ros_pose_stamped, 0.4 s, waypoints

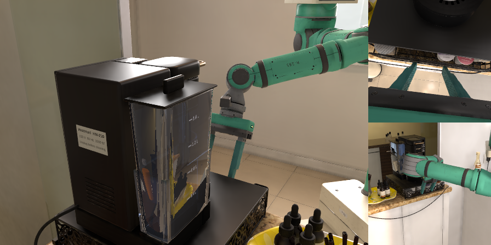R 602 474 44, 31 31 -90, 71 -71 0, 72. Camera 843 1226 490, -19 -92 -35, -98 20 -1
pose: {position: {x: 0.6016, y: 0.4745, z: 0.0442}, orientation: {x: -0.900, y: -0.373, z: -0.210, w: 0.085}}
gripper: {position: 0.0724}

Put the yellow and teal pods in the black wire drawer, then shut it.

pose: {position: {x: 0.6128, y: 0.4858, z: 0.0446}, orientation: {x: -0.899, y: -0.373, z: -0.213, w: 0.086}}
